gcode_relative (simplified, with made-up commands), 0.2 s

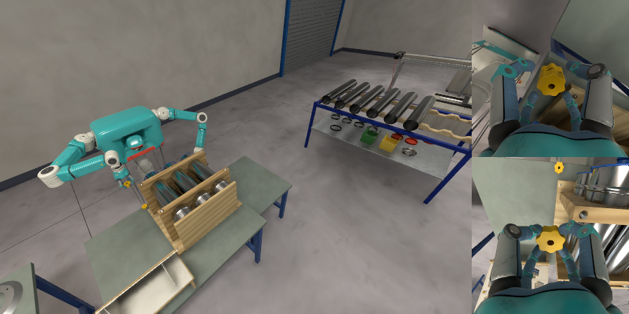R 379 -200 567, 0 0 -100, 66 75 0, 38, tips 0 -25 122, 26 0 122, 0 26 122, -26 0 122. L 241 417 192, 1 -1 -100, 26 97 0, 66, tips 0 40 123, 39 0 123, 0 -40 123, -40 0 123. Base. Camera 1501 -249 1464, -58 51 -64, 68 73 -4

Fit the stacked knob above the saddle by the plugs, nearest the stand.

T1 G91 G1 X0.0 Y0.0 Z0.0 A0.0 B0.0 C0.0 S23.6
T2 G91 G1 X0.6 Y0.2 Z0.8 A0.0 B0.0 C0.0 S49.3
T2 M100 (thumb) 0.0 -10.1 0.0
T2 M100 (index) -11.0 0.0 0.4
T2 M100 (middle) 0.0 11.2 0.2
T2 M100 (ring) 10.8 0.0 -0.3
